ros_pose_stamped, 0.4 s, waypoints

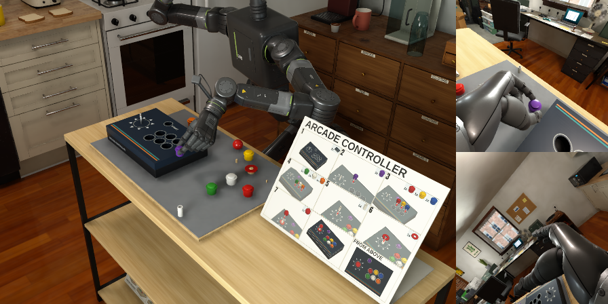R 396 -114 468, 34 94 -3, 93 -33 16, 96, tips 15 -12 123, 21 106 124, 4 106 125, -13 107 122, -28 104 102. L 566 441 105, 67 -23 -70, -33 -94 -1, 13, tips 15 -27 124, 15 -65 126, 7 -45 64, -10 -42 57, -22 -41 52. Camera 1039 1645 909, -39 -75 -54, -89 46 0
right_pose: {position: {x: 0.3957, y: -0.1138, z: 0.4682}, orientation: {x: -0.553, y: -0.459, z: -0.599, w: 0.355}}
right_gripper: {position: 0.0960}
right_thumb: {thumb_x: 0.0149, thumb_y: -0.0120, thumb_z: 0.1231}
right_index: {index_x: 0.0211, index_y: 0.1056, index_z: 0.1242}
right_middle: {middle_x: 0.0040, middle_y: 0.1063, middle_z: 0.1253}
right_ring: {ring_x: -0.0125, ring_y: 0.1067, ring_z: 0.1216}
right_little: {little_x: -0.0281, little_y: 0.1043, little_z: 0.1022}
left_pose: {position: {x: 0.5664, y: 0.4412, z: 0.1052}, orientation: {x: 0.910, y: -0.157, z: 0.379, w: 0.062}}
left_gripper: {position: 0.0132}
left_thumb: {thumb_x: 0.0148, thumb_y: -0.0266, thumb_z: 0.1243}
left_index: {index_x: 0.0152, index_y: -0.0648, index_z: 0.1256}
left_middle: {middle_x: 0.0066, middle_y: -0.0447, middle_z: 0.0636}
left_ring: {ring_x: -0.0103, ring_y: -0.0417, ring_z: 0.0565}
left_little: {little_x: -0.0217, little_y: -0.0408, little_z: 0.0517}

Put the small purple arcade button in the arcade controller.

right_pose: {position: {x: 0.3957, y: -0.1140, z: 0.4682}, orientation: {x: -0.553, y: -0.459, z: -0.599, w: 0.354}}
left_pose: {position: {x: 0.5429, y: 0.3394, z: 0.1153}, orientation: {x: 0.901, y: -0.201, z: 0.375, w: 0.084}}
left_gripper: {position: 0.0000}
left_thumb: {thumb_x: 0.0153, thumb_y: -0.0355, thumb_z: 0.1223}
left_index: {index_x: 0.0164, index_y: -0.0561, index_z: 0.1235}
left_middle: {middle_x: 0.0066, middle_y: -0.0445, middle_z: 0.0637}
left_ring: {ring_x: -0.0106, ring_y: -0.0417, ring_z: 0.0562}
left_little: {little_x: -0.0215, little_y: -0.0414, little_z: 0.0511}
